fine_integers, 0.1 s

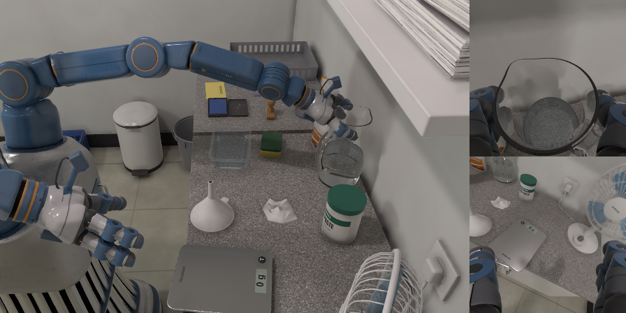R 366 -335 312, 83 14 -54, 32 -91 27, 115, tips 0 -72 116, 15 70 117, -15 70 117. L 851 77 213, 87 -10 -48, -12 -99 0, 91, tips 0 57 116, 12 -59 117, -18 -56 118. Camera 523 -755 782, 4 77 -63, 100 -5 0
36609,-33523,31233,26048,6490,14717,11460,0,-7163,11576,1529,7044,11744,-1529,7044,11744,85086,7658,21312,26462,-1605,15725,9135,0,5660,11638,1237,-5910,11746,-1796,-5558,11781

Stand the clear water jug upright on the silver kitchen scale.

36441,-33531,31285,26030,6487,14742,11460,0,-7162,11576,1529,7043,11744,-1529,7043,11744,84933,7663,21821,26417,-1581,15757,7668,0,3839,11629,1539,-4181,11848,-1511,-4052,11794
